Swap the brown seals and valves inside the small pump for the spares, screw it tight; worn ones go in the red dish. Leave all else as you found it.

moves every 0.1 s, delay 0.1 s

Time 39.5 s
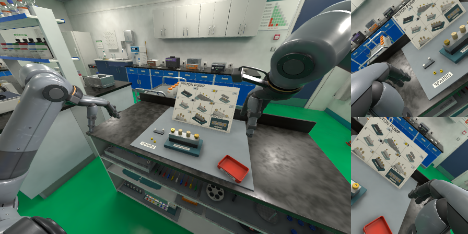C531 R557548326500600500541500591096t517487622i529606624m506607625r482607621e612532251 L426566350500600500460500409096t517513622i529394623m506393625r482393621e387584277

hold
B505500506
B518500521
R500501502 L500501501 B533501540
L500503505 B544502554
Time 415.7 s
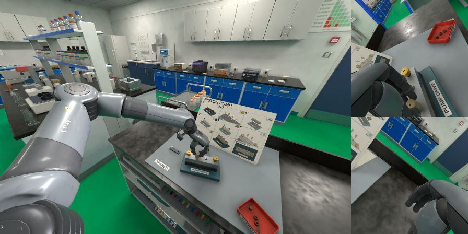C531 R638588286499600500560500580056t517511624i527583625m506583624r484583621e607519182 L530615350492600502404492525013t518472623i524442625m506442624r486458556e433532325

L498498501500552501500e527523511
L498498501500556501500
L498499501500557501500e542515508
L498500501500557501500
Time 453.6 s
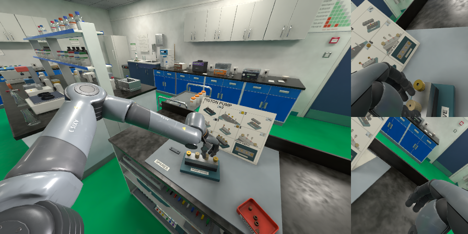C531 R638588286499600500560500580056t517511624i527583625m506583624r484583621e607519182 L541614346491599495414490451026t517475623i525432624m506432625r487460567e437533327

L500501502501447500500
L500502501501446500500t500496500i500503500m500505500
L500504501500445500500e537503505
L499504501500451501500t500496500i500503500m500505500
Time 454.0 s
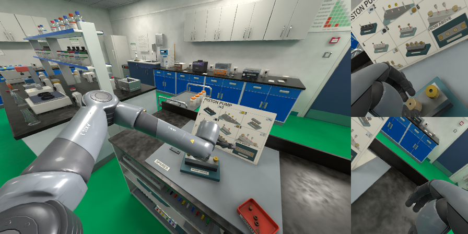C531 R638588286499600500560500580056t517511624i527583625m506583624r484583621e607519182 L541614347498600491475491404023t517473623i525433624m506434625r487460567e443539329

L498501501500460501500t500496500i500503500m500505500
L499500501500472501500t500501500i500503500m500505500
L499500500500487501500i500503501m500505500
Li500503501m500500499
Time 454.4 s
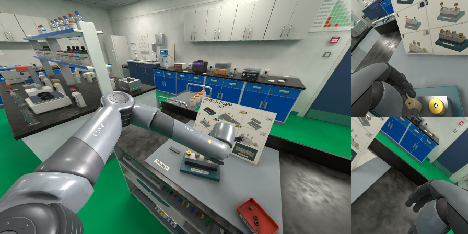C531 R638588286499600500560500580056t517511624i527583625m506583624r484583621e607519182 L540615348502600492527492404018t516472624i525437624m506439625r487460567e456540330

L500500500500500500500i500505500
Lt500499500i500503499m500502499
L501500499500507500500t501492499i500504499m500505499r500500499
L501500499500520500500t501486497i500506498m500507498r500500497
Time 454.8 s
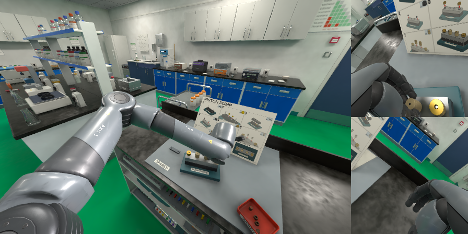C531 R638588286499600500560500580056t517511624i527583625m506583624r484583621e607519182 L540615348502600492526492404017t517473624i525439625m506440624r487460567e456540330

L501500499500534500500m500507498e476494499
L501499499500546500500t501487496i499507497m500508497r500500497
L502499498500552500500t501486496i499508497m500508497r500500497
L502499497500554500500t501485495m500509496r500500497e468495494
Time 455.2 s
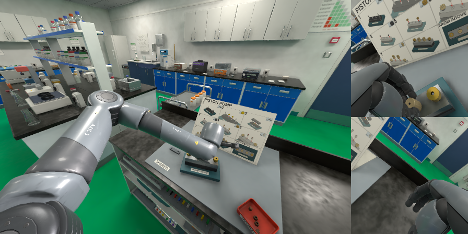C531 R638588286499600500560500580056t517511624i527583625m506583624r484583621e607519182 L541615347497600492470491405014t517470623i525440625m506441625r487460563e447539330

L501498497500553499500t501483495i499509497m500510496r500500497
L501498497499549499500t501482494i499510497r500500497
L501497497500545499500t501483495m500511495e495487496
L501497498500541499500r500499498
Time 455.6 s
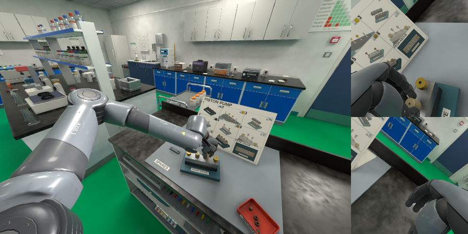C531 R638588286499600500560500580056t517511624i527583625m506583624r484583621e607519181 L541615346492600496413491452013t517470623i525440625m506440625r487460559e436537327

L501497498500538500500
L500497498501538500500e509503503
L500498499501540500500t501482494i499509497r500499499
L499498498500541500500
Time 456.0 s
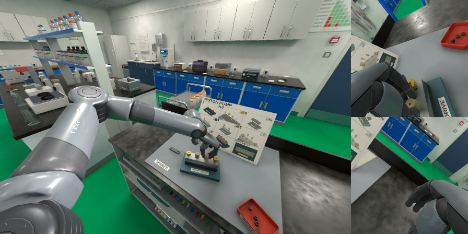C531 R638588286499600500560500580056t517511624i527583625m506583624r484583621e607519182 L540615346491600501401491509013t517471624i525441625m506441625r487459558e438535327

L498498498500545500500e520522508
L498499499500550501500
L497499499500553501500e535518505
L497500499500554501500
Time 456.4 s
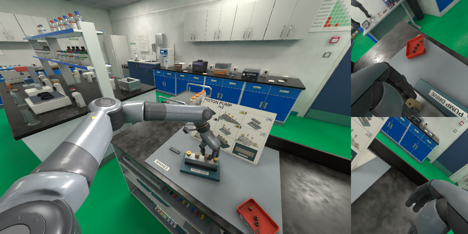C531 R638588286499600500560500580056t517511624i527583625m506583624r484583621e607519182 L540615346494600506431491571013t517470623i525440625m506441625r487458557e446545330

L497500499501555501500e544510500
L496500500501554500500
L496500500501554500500
L497500501501554501500e535503493
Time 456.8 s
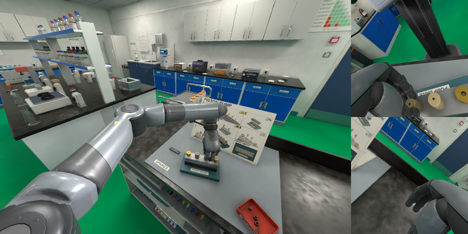C531 R638588286499600500560500580056t517511624i527583625m506583624r484583621e607519182 L539615347500600508496492600013t517471623i525441625m506441625r487458557e463550330

L498500501501549501500t501490498i500504499m500505498
L498500501501539501500t500499500i500499500m500500501e518497495
L498500501501525500500t500501500i500499500m500499500
L498500501501511500500t500501500i500498500m500498500
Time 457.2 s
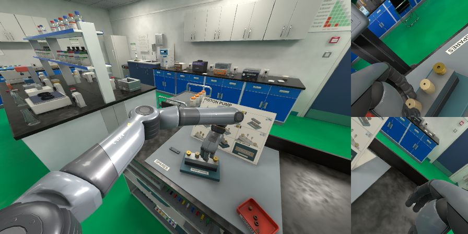C531 R638588286499600500560500580056t517511624i527583625m506583624r484583621e607519182 L539615348506600506566492575016t517472624i525440625m506441625r487458557e475550328

Lt500501499i500498500m500498499
Lt500502500i500497500m500497500
Lt500504500i501493500m500491500r500501504
Lm500492500r500502506
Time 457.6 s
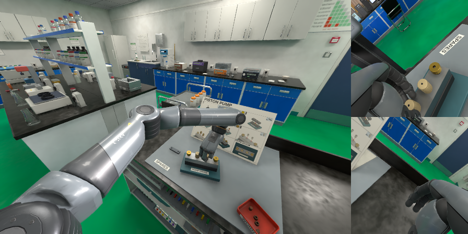C531 R638588286499600500560500580056t517511624i527583625m506583624r484583621e607519182 L539615348506600507570491571021t517475624i525437625m506437625r487458557e476550328

L501500499t500501500m500496500r500502506
Lt500498500r500501505
Lr500500504
hold
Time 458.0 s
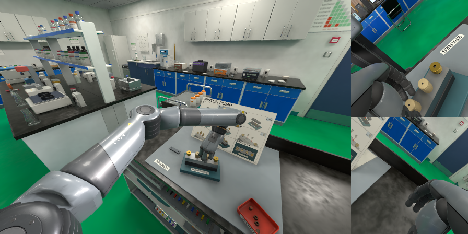C531 R638588286499600500560500580056t517511624i527583625m506583624r484583621e607519182 L539615348506600507569491571028t517476624i525432625m506431625r487460565e476550328

hold
L500500499499485500500
L500500499499469500500
L500498499500458500500e481499505
